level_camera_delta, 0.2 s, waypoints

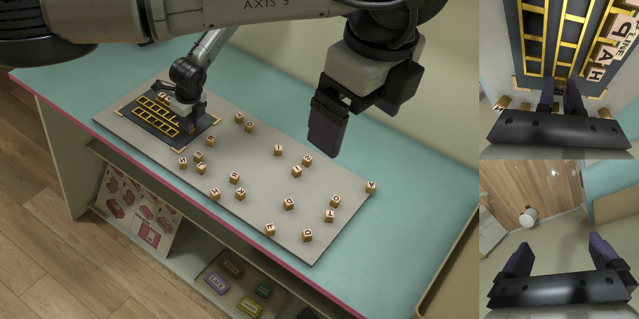R 152 394 430, 0 100 0, 74 0 67, 94. L -81 1036 1078, 0 100 0, 62 0 78, 19. Base. Camera 1082, 4 74 68, 100 -6 0

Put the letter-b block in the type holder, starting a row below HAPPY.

R500501500 L500501500500500500512 B501500500
